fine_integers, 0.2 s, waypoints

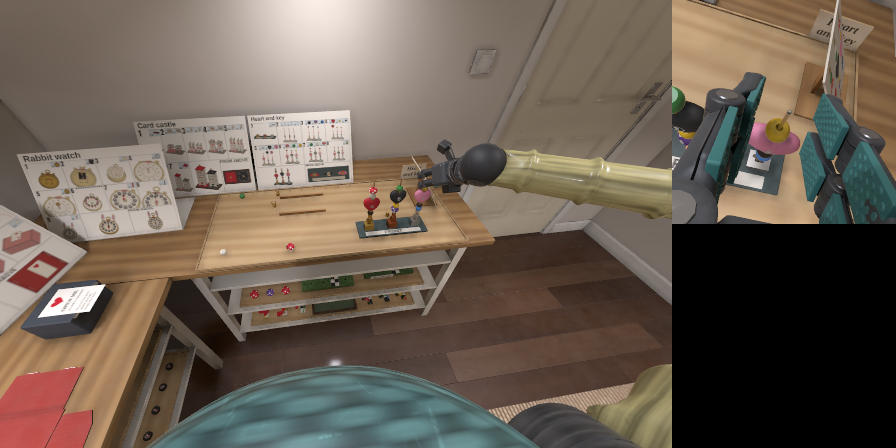R 712 -370 222, 75 0 -66, 0 -100 0, 38. Base. Head -7 45. Camera 131 -11 651, 70 -9 -71, -12 -99 0
71177,-37026,22224,-28648,-72,-12873,3813,0,0,0,-1229,7855

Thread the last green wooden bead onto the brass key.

69170,-35434,24705,-28614,-184,-12843,3813,7,3,4,-1238,7854
